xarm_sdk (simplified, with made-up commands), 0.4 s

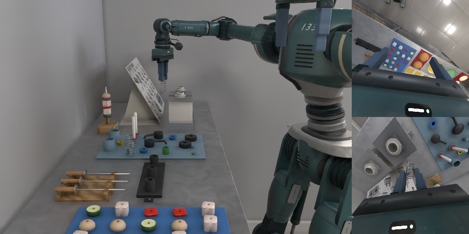R 413 -487 1100, 0 0 -100, 66 75 0, 23. L 351 348 1294, 0 0 -100, 0 100 0, 110. Base. Camera 763 942 1341, -26 -93 -27, -96 27 0
right.set_servo_cartesian([413.3, -487.1, 1099.6, 179.9, 0.2, 138.7])
right.set_gripper_position(178)
left.set_servo_cartesian([351.3, 347.7, 1294.2, -179.8, 0.0, -179.9])
left.set_gripper_position(850)
base.move(0.0, 0.0, 0.0)

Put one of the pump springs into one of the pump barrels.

right.set_servo_cartesian([352.0, -553.3, 1124.2, 180.2, 0.2, 138.7])
right.set_gripper_position(152)
left.set_servo_cartesian([351.2, 347.6, 1294.2, -179.9, 0.0, -179.9])
base.move(0.1, 0.1, 0.0)
